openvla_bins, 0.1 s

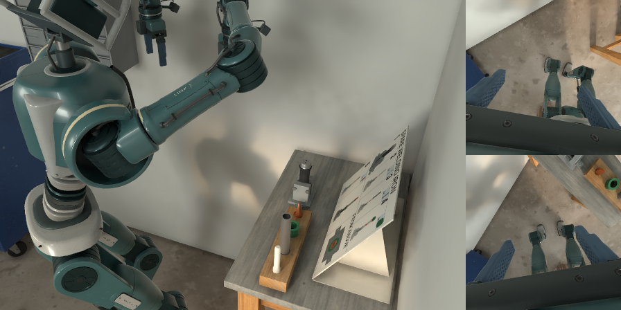R 9 -212 1199, 3 82 57, 48 49 -73, 93. L -240 -312 1337, 1 82 57, 48 49 -73, 110. Base. Camera 894, -1 -82 -57

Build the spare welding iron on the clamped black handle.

131 140 121 130 129 124 133 128 128 128 128 128 128 255 128 128 128
